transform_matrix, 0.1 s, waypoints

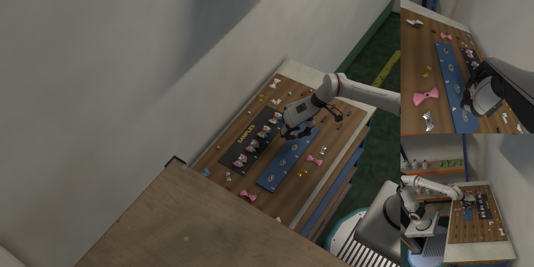R 546 35 905, 0 -1 -100, 70 72 -1, 0, tips 24 52 154, 26 82 157, 9 64 89, -14 60 80, -31 60 72. Base. Camera 72 996 2332, 45 -42 -79, -78 -62 -12
matrix: -0.719 0.695 0.003 0.546 0.695 0.719 -0.011 0.035 -0.009 -0.006 -1.000 0.905; gripper: 0.000; thumb: 0.024 0.052 0.154; index: 0.026 0.082 0.157; middle: 0.009 0.064 0.089; ring: -0.014 0.060 0.080; little: -0.031 0.060 0.072
base: 0.000 0.000 0.000

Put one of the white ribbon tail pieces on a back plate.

matrix: -0.886 0.463 -0.015 0.543 0.463 0.886 -0.007 0.070 0.010 -0.013 -1.000 0.905; thumb: 0.025 0.058 0.152; index: 0.027 0.076 0.154; ring: -0.014 0.061 0.079; little: -0.030 0.059 0.073
base: 0.000 -0.001 0.000
